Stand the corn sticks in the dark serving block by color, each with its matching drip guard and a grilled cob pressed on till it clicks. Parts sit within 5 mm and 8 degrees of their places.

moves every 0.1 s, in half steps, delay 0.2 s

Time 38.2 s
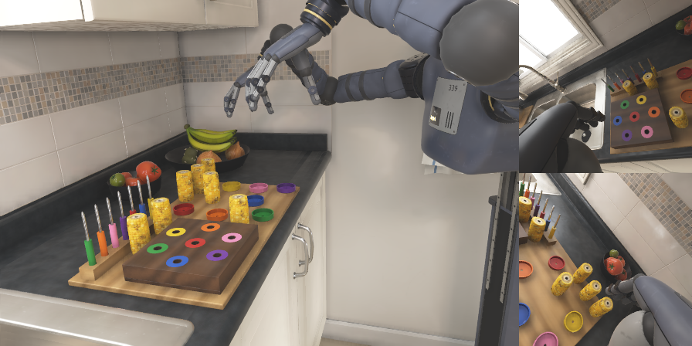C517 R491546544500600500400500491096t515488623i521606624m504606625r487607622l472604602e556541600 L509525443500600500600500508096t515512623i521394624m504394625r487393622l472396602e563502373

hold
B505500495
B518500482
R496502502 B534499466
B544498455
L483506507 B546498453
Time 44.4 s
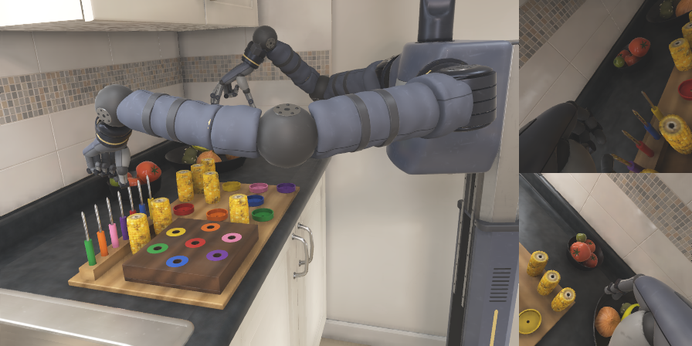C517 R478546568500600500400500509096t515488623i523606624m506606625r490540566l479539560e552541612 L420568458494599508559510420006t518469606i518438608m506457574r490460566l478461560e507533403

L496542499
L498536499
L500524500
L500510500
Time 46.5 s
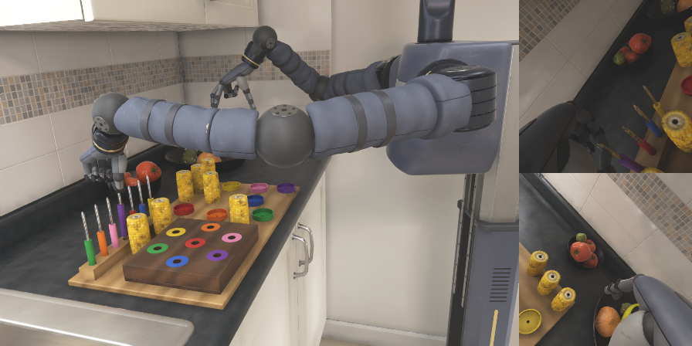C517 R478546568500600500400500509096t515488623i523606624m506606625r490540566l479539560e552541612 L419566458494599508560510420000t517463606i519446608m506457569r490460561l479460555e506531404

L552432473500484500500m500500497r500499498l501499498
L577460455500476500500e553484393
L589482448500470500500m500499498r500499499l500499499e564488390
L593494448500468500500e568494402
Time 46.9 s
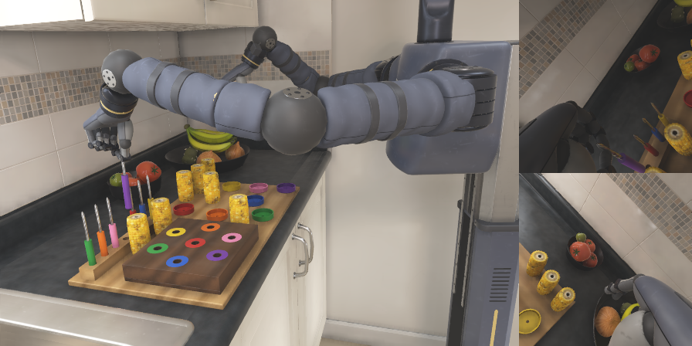C517 R478546568500600500400500509096t515488623i523606624m506606625r490540566l479539560e552542612 L429551453492599506569510428000t518463606i519447608m506457565r490459559l479459553e513525390

L594500450500466500500e571494413
L594500450500466500500
L594500450498468499500
L592498449498470499500
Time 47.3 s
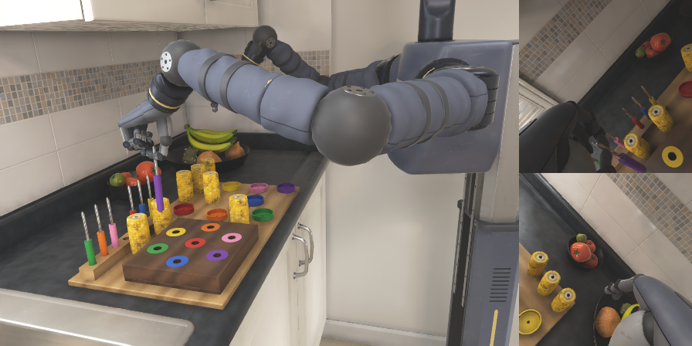C517 R478546568500600500400500509096t515488623i523606624m506606625r490540566l479539560e552541612 L450551441490599504585511448000t518463606i519447608m506456564r490459558l479458553e529524370

L586498451499474498500
L575498458499480498500
L554498470499488498500
L532498482499494498500
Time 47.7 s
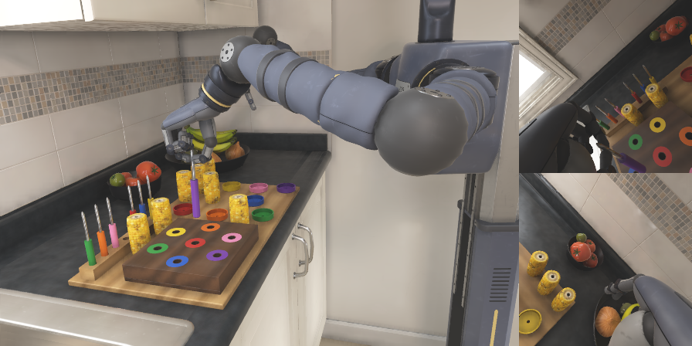C517 R478546567500600500400500509096t515488623i523606624m506606625r490540566l479539560e552541612 L467550431489599502593511464000t518463606i519447608m506456564r490459558l479458553e541524361

L513500494
hold
hold
L500500500
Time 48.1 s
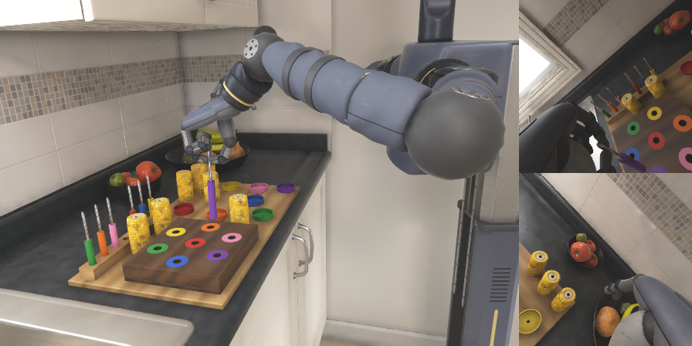C517 R478546568500600500400500509096t515488623i523606624m506606625r490540566l479539560e552541612 L473550428490599501594510468000t518463606i519447608m506456564r490459558l479458553e548524357

L502506499
L502518499
L500536500
L500556500
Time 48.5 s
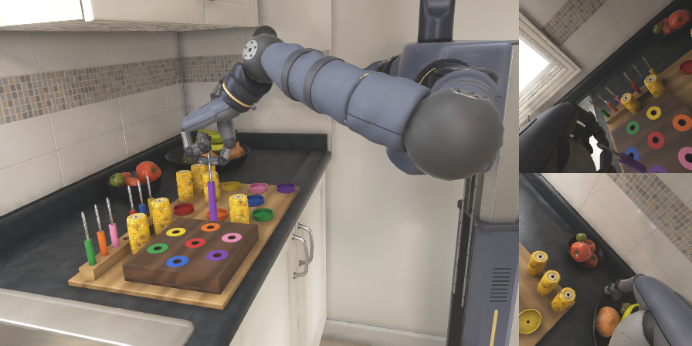C517 R478546568500600500400500509096t515488623i523606624m506606625r490540566l479539560e552541612 L473551428490599501594510468000t518463606i519447608m506456564r490459558l479458553e548524357

L500564500
L502556499
L502544499
L499534498e503498497
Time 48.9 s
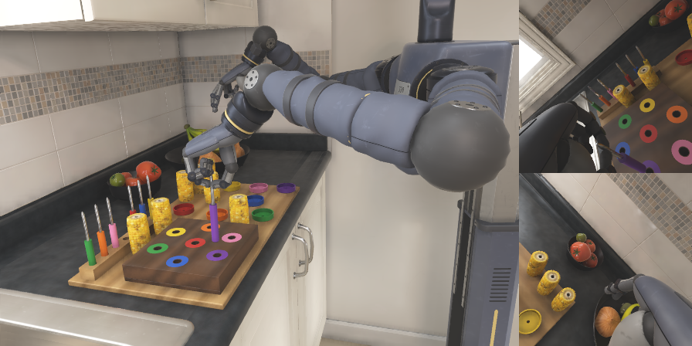C517 R478546567500600500400500509096t515488623i523606624m506606625r490540566l479539560e552541612 L473565428490600501594510468000t518463606i519447608m506456564r490459558l479458553e550528356

L499528498e504498499
L500522500
L500520500
hold
